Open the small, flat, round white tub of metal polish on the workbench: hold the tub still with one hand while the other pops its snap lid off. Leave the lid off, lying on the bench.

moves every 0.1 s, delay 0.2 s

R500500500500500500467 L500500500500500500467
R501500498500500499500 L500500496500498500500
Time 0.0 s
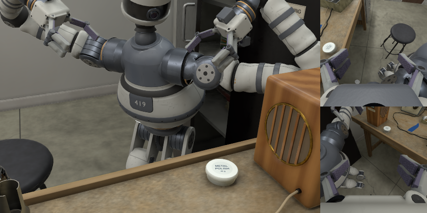C527 R449557453572561467457501410120e377551525 L526564448431565468454495588120e603578443

R502501494500500498500 L499499490501496500500
R503503489500500496500 L499499483501492499500
R504504485501500493500 L499498476501487499500
R505505482501500491500 L499499471501483499500
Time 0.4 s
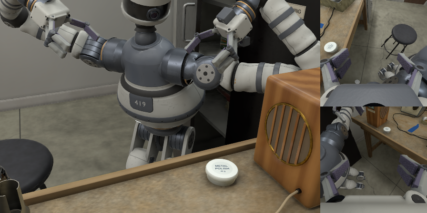C527 R450558451574559467458502409109e377552523 L526564444434566465449494586100e603577443

R506505480501500489500 L498500469502481499500
R507506478500500488500 L499501469502481499500
R507506477501500487500 L499502471501481499500
R507505477501500487500 L500503472501480499500
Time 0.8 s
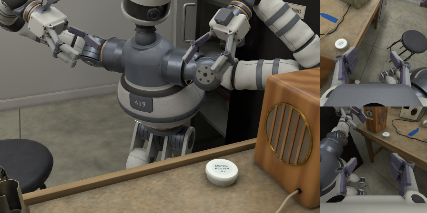C527 R453560443582548468459509409087e376555518 L525564432445568452430493571087e602572443

R506505478501500486500 L500504473501480498500
R506505479501500486500 L500505473502480498500
R506505480501500487500 L500506475501480499500
R507505480501500487500 L500507476501480499500
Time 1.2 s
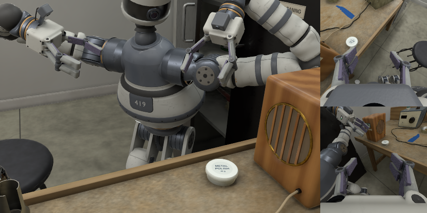C527 R455562435589534469462517409087e375559512 L525565422459571442415494552087e601567443

R506505480501500487500 L500508476501480499500
R505505479501500486500 L500510476502480499500
R505505479500500486500e501527482 L501511477502481499500
R506505480501500486500e503528480 L502513478501481499500
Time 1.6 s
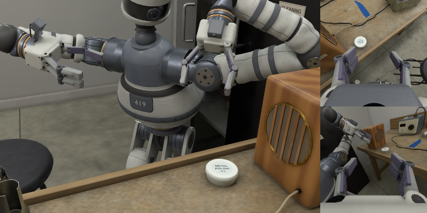C527 R458564426594516470467526409087e375568503 L525569411480573435403494523087e596557442

R506505480501500487500 L502514478501480498500
R506505478501500487500 L502515478501480498500
R507506478501500487500 L502516479502481499500
R507507477501500486500 L503519479502481499500
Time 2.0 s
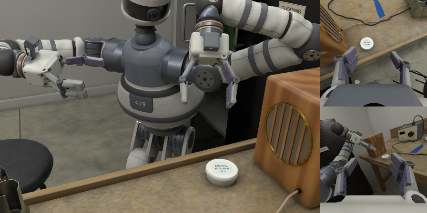C527 R460566417596499471473533410087e377579494 L526574402500576434400496496087e591550440

R506506478501500487500 L503521480501481499500
R506506479501500488500 L504523482501481498500
R505505481501500490500 L504523484502483499500e482489491
R505504485501501493500 L504520488501486499500e486493492
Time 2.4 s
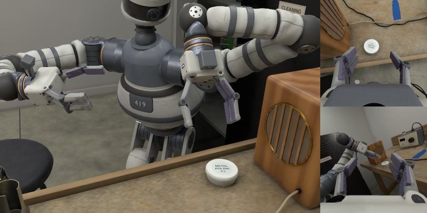C527 R463568408594482472480539410087e382589486 L527583394518577439405499470087e583545436

R503503489500501495500 L503515491500490500500e490497494
R502503493500500497500 L502510495500494500500
hold
R501499499 L501501500
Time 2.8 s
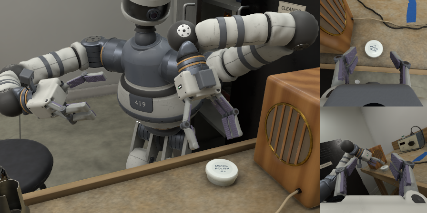C527 R464570403592475471483540410087e386594482 L528589390528578444411500455087e579543433

R500500500
hold
hold
hold
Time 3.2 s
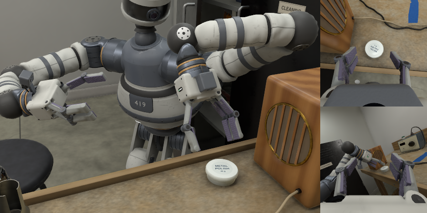C527 R464570403592475471483541410087e386594482 L528590389528578444411500455087e579543433

L501506495501500500500
L503512490
L506517486e504514491
L507518486e506519489
L506516488e505518490
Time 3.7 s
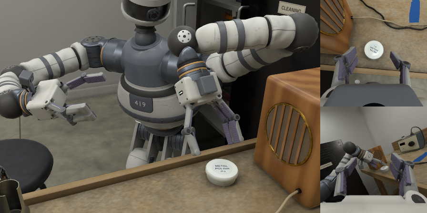C527 R464570403592475471483541410087e386593482 L529593387528578445411500455087e579546431

L504512492e503514493
L502506496e502509496
hold
hold
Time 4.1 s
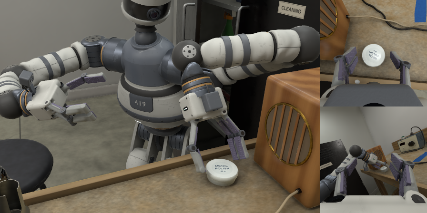C527 R464570403592475471483541410087e386593482 L531598383528578445411500455087e581551428

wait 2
L500500500500500500460
L500500500500500500460
L500500500500500500460
hold
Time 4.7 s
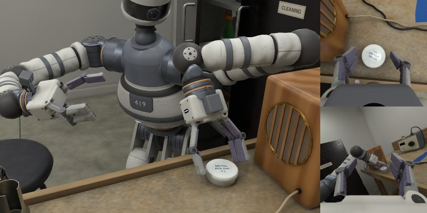C527 R464570403592475471483541410087e386593482 L531599382528578444411500455087e581552428

L500500500500500500460
L500500500500500500490
R501500498500500499500 L500496500500500500490
R501501495500500498500 L500488500500500500490
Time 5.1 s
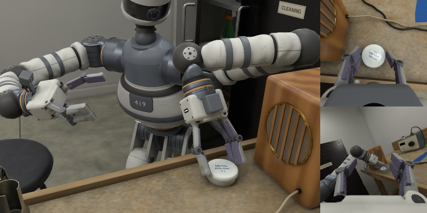C527 R464570403592475471483541410087e386593482 L531598382528578444411500455066e581552428

R502502492500500496500 L496477499501501504500
R503503490501500495500 L490466498503502509500
R504503487501500493500 L481463496505504514500
R504503484501500491500 L472465494506505516500
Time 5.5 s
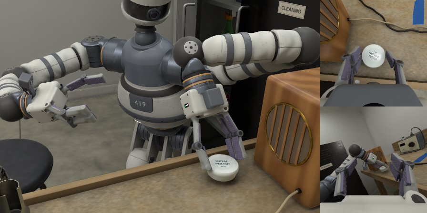C527 R465570401592471472485541410087e389596479 L530592382525580445410498456066e582550429

R504504482501500490500 L466471492506506518500
R504504481501501489500 L464475492505506518500
R505504481501501488500 L463477493505506518500
R505504481501500488500 L462478493506506519500
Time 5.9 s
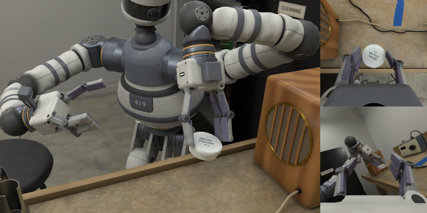C527 R466572394588461472491544411087e396601474 L519579380503588452410481461066e578546429

R504504482501500488500 L462480492506506519500
R505504482501500489500 L461479492506505519500
R505503483501500490500 L460478492506505518500
R504503484501500492500 L459478492505505517500
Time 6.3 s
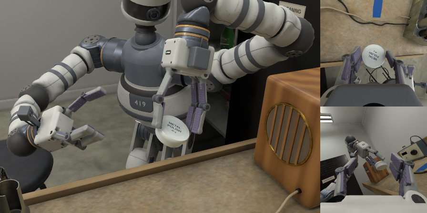C527 R468573387580447472498546411087e407606468 L504570377477589461414462465066e572544426

R503503487501501494500 L464481493504504514500
R502502490501501495500 L472486495502503510500
R502501494 L482491497501502506500
hold
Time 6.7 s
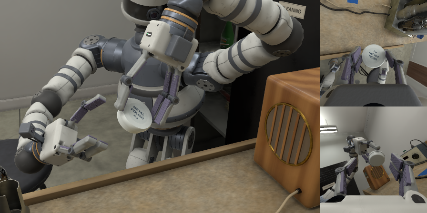C527 R470574381575440471503546411087e415607465 L490562375458585469421449467066e566543424

R500500499
hold
hold
hold
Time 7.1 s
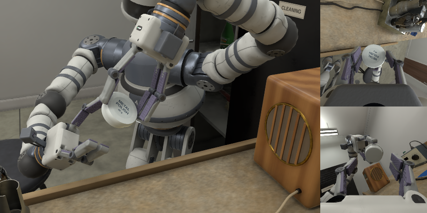C527 R470575380573438470504547412087e418607463 L485560374453583471423445468066e563543422

R506495498
R512490496500499500500
R516486494
R516487493
R514489494
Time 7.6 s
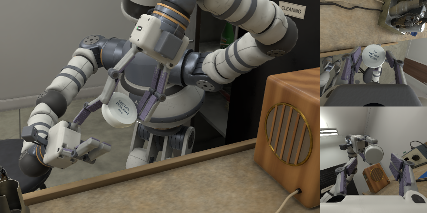C527 R473572379573438471505547412087e421604462 L485560374453583471423445467066e563543422

R511491496500500500500
R506495498
hold
hold
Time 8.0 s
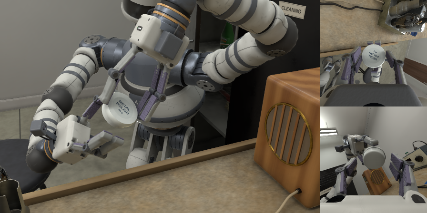C527 R478568377573438472505546412087e425601460 L485560374453583471423445467066e563543422

hold
R500500500500500500460
R500500500500500500460
R500500500500500500460
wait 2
R500500500500500500460
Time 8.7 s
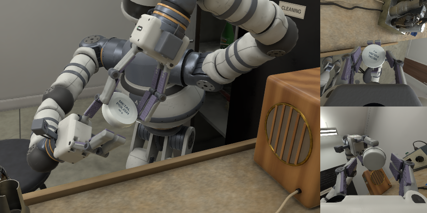C527 R478568376573438471505547412086e425601460 L485560374453583471423445467066e563543422

R500500500500500500460
R500500500500500500490
R500500501500500500490 L501498499
R500500501499500499490 L504495498e499495503
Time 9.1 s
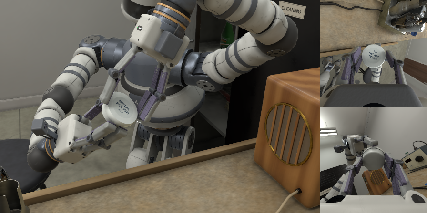C527 R478568376573438471504547412058e425601460 L485560374453583471423445467066e563543422

L507492496
L510489494
L510489494500499500500
R500499500 L510488494
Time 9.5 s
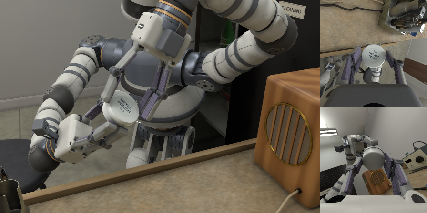C527 R478568376573438471505546411058e425602460 L487558373453583471423445467066e563542423

L509490496
hold
hold
hold
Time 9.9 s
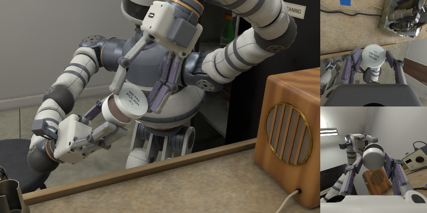C527 R478568376573438472505546411058e426602460 L491554371453583471423445467066e563541424

hold
L507501499
L515504498499500498500
L522515500498500493500
L525527503496501488500
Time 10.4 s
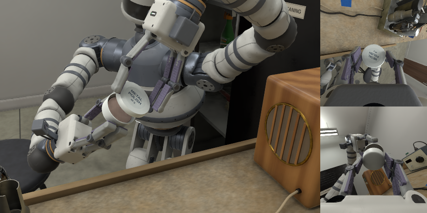C527 R478568377573438472505546411058e426602460 L493554371454583470423445467066e565542424

L524534505494501484500
L522536504494500481500
L517537503494500480500
L512538502494500480500e500500500
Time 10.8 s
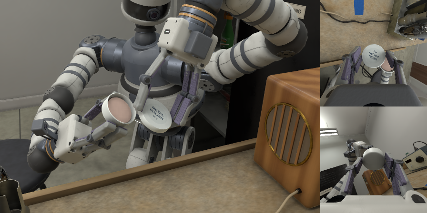C527 R478568376573438472505546411058e426602460 L502565372468588464414457471066e571545425

L508539502494501481500e496498499
L504539501494501481500
L500540500494500482500
L496540499494500483500e481505486
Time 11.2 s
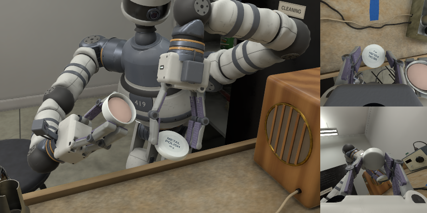C527 R478568377573438472505546411058e426602460 L507581372492590456405480475066e570545425

L495536499495500487500e483509485
L496530499497501492500e488511487
L498522500499501496500e494510491
L499515500500500499500e498510493
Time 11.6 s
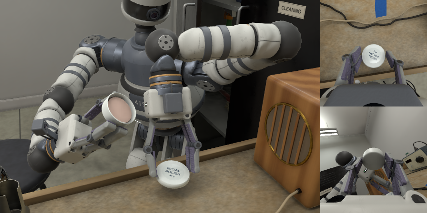C527 R478568376573438472505546411058e426602460 L506596372511586449403498475066e564548419

L499508500
hold
hold
hold
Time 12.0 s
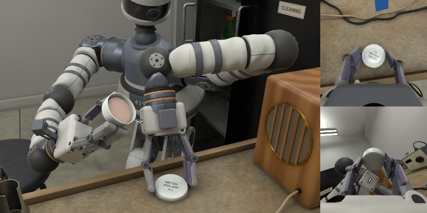C527 R478568377573438472505546411058e426601460 L505601372513585449403500475066e563550418

L500501500500500500521
hold
hold
hold
hold
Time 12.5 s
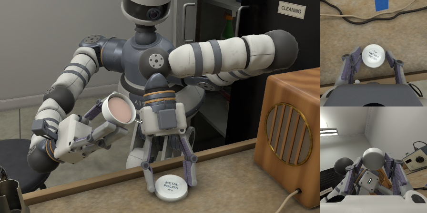C527 R478568377573438472505546411058e426601460 L505601372513585449403500475068e563550418

hold
L500495500
L501487500501500501500
L503475503502500504500
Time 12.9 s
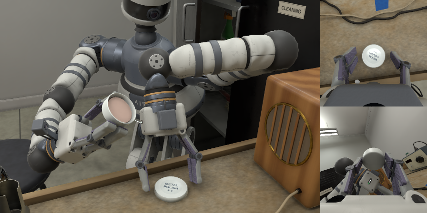C527 R478568376573438472505546411058e426601460 L505601372513585449403500475087e563550418

L505463506503500510500
L505456509505500514500
L502452510506500517500
L497453510507500519500
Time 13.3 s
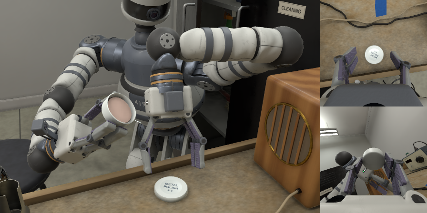C527 R478568376573438472505546411058e426601460 L506590373505587451403492475087e566549420

L491455509507499520500
L485456507507499519500
L480458506507500519500
L475458504507500519500
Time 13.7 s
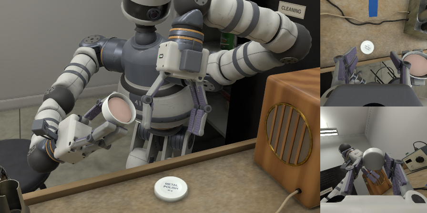C527 R478568377573438472505546411058e426601460 L504569378479590461410467473087e571547424

L472462503506500517500
L472471500505500514500
L475484498503499511500
L483495497502499507500
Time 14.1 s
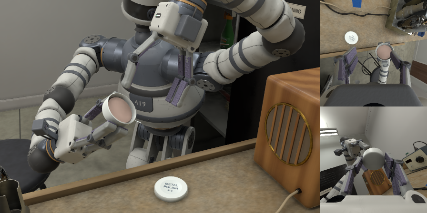C527 R478568377573438472505546411058e426601460 L493554379458586469419450469087e566543424

L492499498
hold
hold
hold
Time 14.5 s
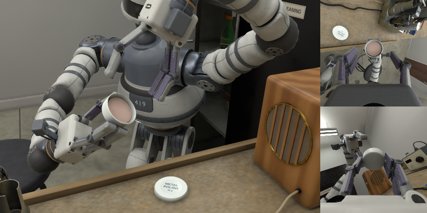C527 R478568377573438472505546411058e426601460 L489552378454584471423446467087e564543423

L496507497
L492514495499500500500
L490519494
L490519494
L491516494
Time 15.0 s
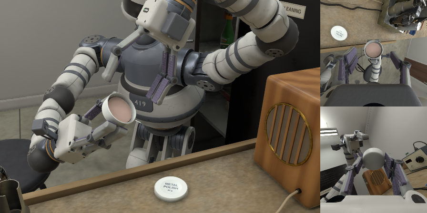C527 R478568376573438472505546411058e426601460 L487556377454583470423445468087e564544422

L493512495
hold
L499502500
hold
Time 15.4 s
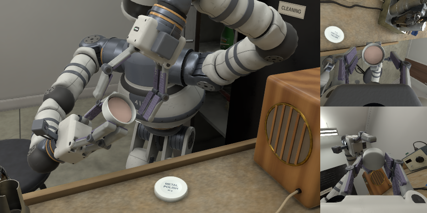C527 R478568376573438472505546411058e426601460 L484561375454583470423445468087e563546420

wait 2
L500500500500500500460
L500500500500500500460
L500500500500500500460
hold
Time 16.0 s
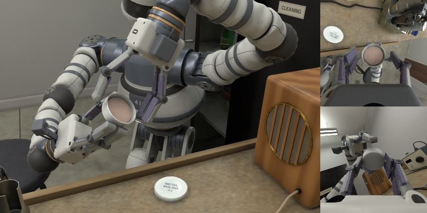C527 R478568376573438472505546411058e426601460 L484562375454583470423445468087e563546420

L500500500500500500460
L500500500500500500490
L500500500500500500490
L500500500500500500490
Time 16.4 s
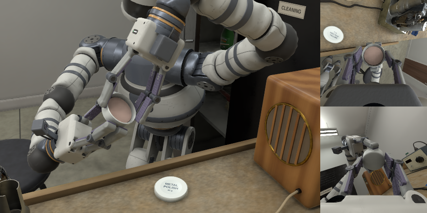C527 R478568376573438472505546411058e426601460 L484562375454583470423445468060e563546420

hold
hold
hold
hold
R500500500500500500530
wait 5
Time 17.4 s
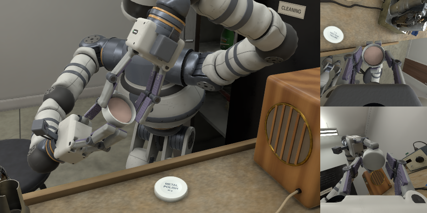C527 R478568376573438472505546411088e426601460 L484562375454583470423445468060e563546420

R498501501 L504499500
R495504502 L511498499
R490508504 L521501500499498497500e513499507
R486511505 L531508503498495493500
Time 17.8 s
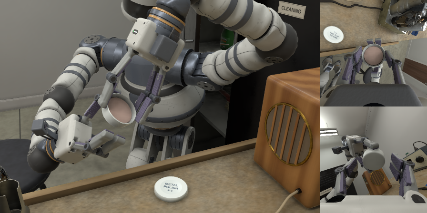C527 R478568377573438472505546411088e426602460 L484562375454583470423445468060e563546420

R484511506e488511506 L536514506498492488500
R487506505e491508505 L537518506498490485500
R491502503 L535519506498488483500
L534518506497488483500
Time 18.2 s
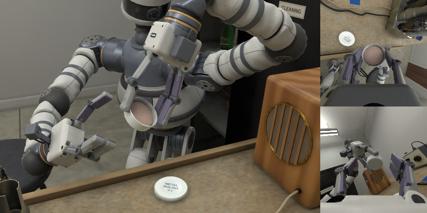C527 R472572379573438471505546411088e420606462 L497565376465587464420453463060e571547424

L532518506497488483500
L531519506497488483500
L530520506498488483500
L530520506498488483500
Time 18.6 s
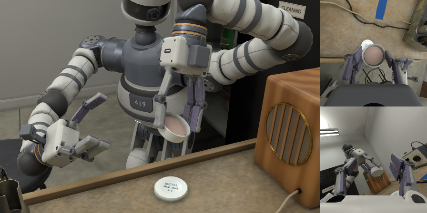C527 R471572379573438472505546411088e420606462 L510573378492590457418469452060e574546426

L530522505497488483500
L529524505497488483500
L526528505497489484500
L522532504498489484500
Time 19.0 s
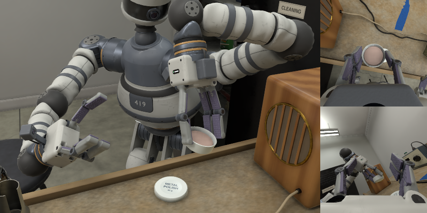C527 R471572379573438472505546411088e420606462 L522582381520587454422486440060e574547426

L516533503498491487500
L509529502499494491500
L504523501500497496500
L501517501500499499500
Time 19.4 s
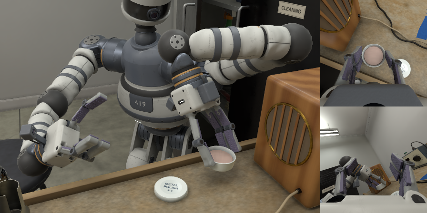C527 R471572379573438472505546411088e420606462 L530595382542579455429498429060e571549423

L500512500
L500505500
hold
hold
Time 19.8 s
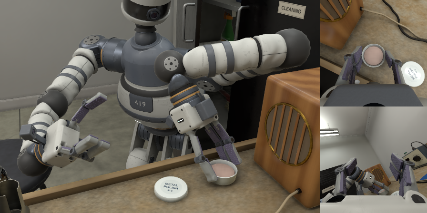C527 R471572379573438472505546411088e420606462 L531601382545578456430500428060e571550421

L500501500500500500527
hold
hold
hold
L500500500
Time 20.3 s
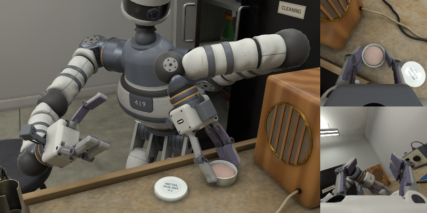C527 R471572379573438472505546411088e420606462 L531601382545577456430500428065e571550421

hold
L499496501
L498489502
L495479504
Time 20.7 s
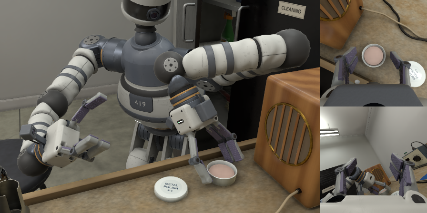C527 R471572379573438472505546411088e420606462 L531601382545578456430500428087e571550421

L492469507
L490463509
L489460510
L490466510
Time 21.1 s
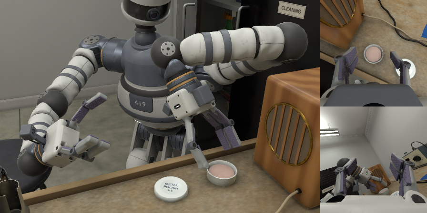C527 R471572379573438472505546411088e420606462 L528589385545578456430500429087e569545423

L493475508
L496484505
hold
hold
